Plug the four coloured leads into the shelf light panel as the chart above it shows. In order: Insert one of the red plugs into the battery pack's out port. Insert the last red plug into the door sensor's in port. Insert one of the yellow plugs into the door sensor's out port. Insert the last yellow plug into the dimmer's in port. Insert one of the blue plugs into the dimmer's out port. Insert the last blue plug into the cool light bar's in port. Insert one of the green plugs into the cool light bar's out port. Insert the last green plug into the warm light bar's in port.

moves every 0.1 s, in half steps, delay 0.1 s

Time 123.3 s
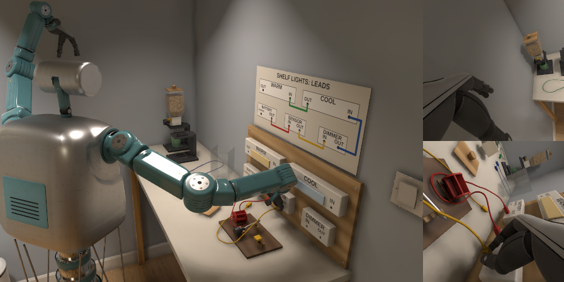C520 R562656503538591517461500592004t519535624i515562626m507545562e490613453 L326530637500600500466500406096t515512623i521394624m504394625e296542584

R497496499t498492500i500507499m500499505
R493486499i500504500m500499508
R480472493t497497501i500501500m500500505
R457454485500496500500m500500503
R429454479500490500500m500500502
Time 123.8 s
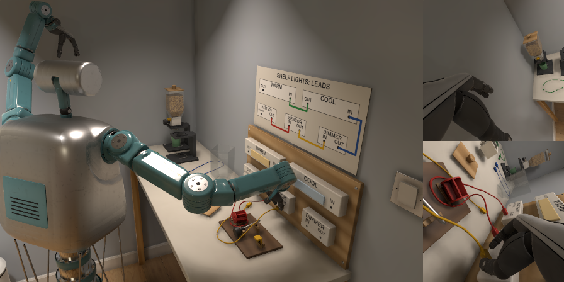C520 R559652502538591517461500592014t516527624i515568625m507544569e487614449 L326530637500600500466500406096t515512623i521394624m504394625e296542584

R401476479500482500500i500499500
R383500489500478500500m500500502
R376512503500478500500m500500502
R377522511500476500500m500500502
R380534514501472502500m499500502
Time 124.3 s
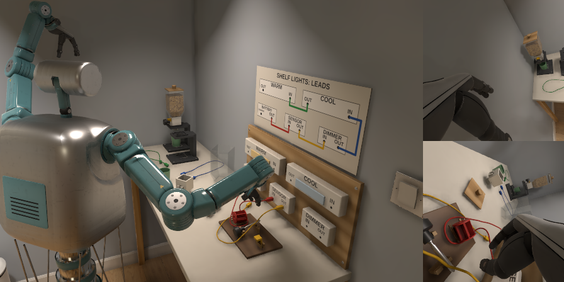C520 R529649500536591523445501583013t515527624i515567625m507543572e470621435 L326530637500600500466500406096t515512623i521394624m504394625e296542584

R399542513501470502500m499500502e449530480
R429538511503476501500
R459528510503484501500
R481514507501492502500
hold
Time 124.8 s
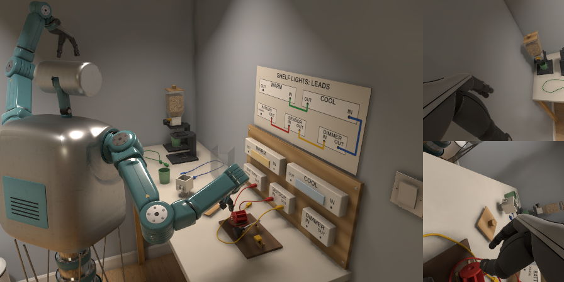C520 R512657503531590529432500573013t515527624i515567625m506543574e462625432 L326530637500600500466500406096t515512623i521394624m504394625e296542584

R500502500
hold
Rt500502500i500498500
R498510501t500501500i500499500
R498522501500502500500t500505499i500494499m500500499e496494495
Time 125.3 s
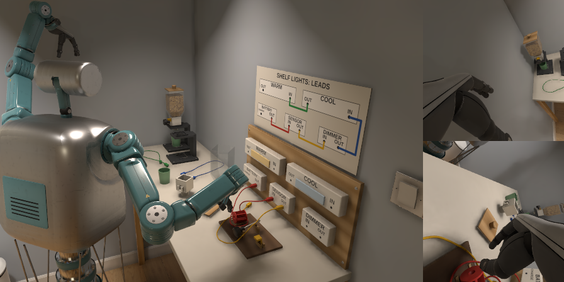C520 R512657503531591529431500573012t516528624i516566625m506543574e462626432 L326530637500600500466500406096t515512623i521394624m504394625e296542584

R496536501500504500500t500503500i500496500m500501500e491486489
R496544501500506500500t500503499i500496499e492480486
R496544501t500499500i499500500m500500501e495480487
R498536501t499500500i500498500e501480491
R500524500t500504499i501495499m500500499e504482494
